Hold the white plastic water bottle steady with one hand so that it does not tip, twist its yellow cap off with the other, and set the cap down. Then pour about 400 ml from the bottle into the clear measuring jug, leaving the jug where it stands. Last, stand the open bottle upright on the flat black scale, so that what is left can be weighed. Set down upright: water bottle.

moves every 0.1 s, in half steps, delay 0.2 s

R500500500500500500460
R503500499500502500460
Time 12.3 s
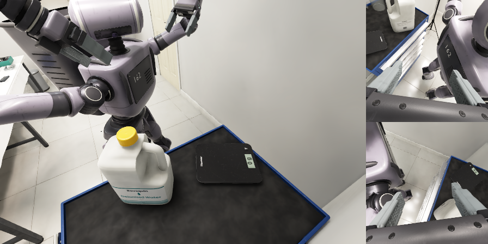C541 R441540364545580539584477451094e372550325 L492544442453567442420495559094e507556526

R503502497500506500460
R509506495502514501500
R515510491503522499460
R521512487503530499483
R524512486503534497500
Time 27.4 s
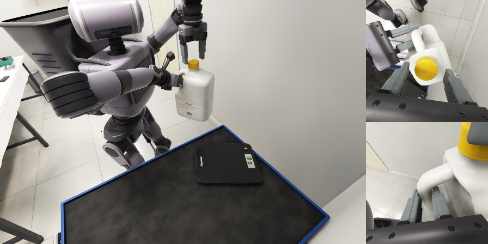C541 R494593429546552572585499447024e440543326 L508568418500600501588499548068e500539486

L498506499
hold
hold
L497498501500500500460
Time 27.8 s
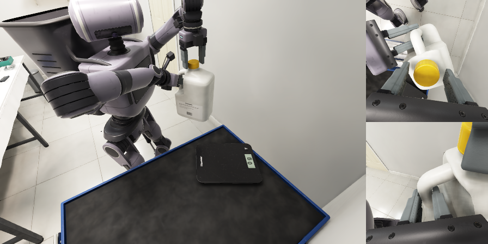C541 R494593429546551572585499447024e440543326 L508571419500600501588499548068e500540486

L497498501500500500460
L497500501500500500460
hold
hold
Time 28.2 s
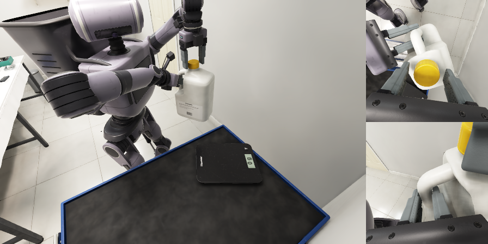C541 R494593429546551572585499447024e440543326 L508571418500600501588500548068e500540486

L498498499500500500460
L498498499500500500490
L497498501500500500490
L497498501500500500490
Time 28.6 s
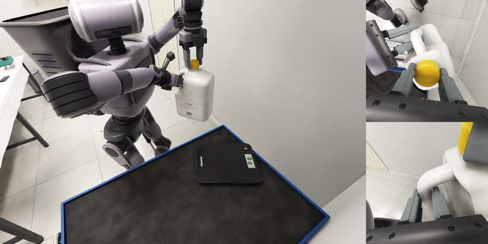C541 R494593429546551572584499447024e440543326 L508571418500600501588500548046e500540486

hold
hold
hold
hold
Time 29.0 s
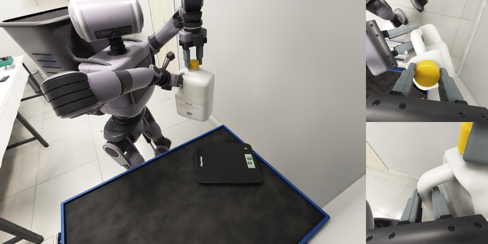C541 R494593429546551572585499447024e440543326 L507571418500600501588500548046e500540486

L500498500500478500500
L500498500501452498500
L498498499499422497500e487482505
L497496497495400498500
